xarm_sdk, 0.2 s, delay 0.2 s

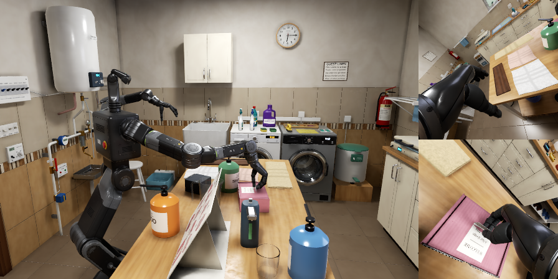R 488 -604 959, -21 17 -96, 74 -62 -26, 2, tips 15 40 124, 22 58 125, 4 56 125, -13 53 121, -28 54 109. L 450 201 1233, 21 -15 -97, -79 55 -26, 94, tips 15 8 124, 21 -101 125, 4 -101 126, -13 -101 122, -28 -101 104. Base. Camera -567 -1540 1537, 61 76 -23, 78 -62 -1
right.set_servo_cartesian([488.3, -604.0, 959.2, -164.7, 0.4, 49.7])
right.set_gripper_position(21)
right.move_thumb(15.4, 39.6, 124.4)
right.move_index(21.5, 58.4, 125.5)
right.move_middle(4.3, 55.6, 124.7)
right.move_ring(-12.6, 52.6, 121.4)
right.move_little(-27.7, 54.3, 109.3)
left.set_servo_cartesian([449.8, 200.9, 1233.3, -165.0, -0.1, -125.1])
left.set_gripper_position(833)
left.move_thumb(15.0, 7.7, 124.4)
left.move_index(20.8, -101.5, 125.3)
left.move_middle(4.1, -101.4, 125.6)
left.move_ring(-12.8, -101.2, 121.7)
left.move_little(-27.8, -100.6, 104.3)
base.move(0.0, 0.0, 0.0)

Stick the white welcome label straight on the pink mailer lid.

right.set_servo_cartesian([481.5, -599.7, 954.6, -171.6, 0.2, 48.3])
right.set_gripper_position(493)
right.move_thumb(15.4, 10.9, 124.4)
right.move_index(21.1, 84.8, 125.5)
right.move_middle(4.3, 89.6, 123.3)
right.move_ring(-12.7, 80.6, 121.8)
right.move_little(-27.8, 82.7, 109.9)
left.set_servo_cartesian([449.7, 200.8, 1233.4, -165.0, -0.2, -125.1])
left.move_thumb(15.1, 7.8, 124.7)
left.move_index(20.7, -102.2, 125.3)
left.move_middle(4.1, -101.6, 125.6)
left.move_ring(-12.8, -101.3, 121.7)
left.move_little(-28.2, -100.9, 104.9)
base.move(0.1, 0.0, 0.0)
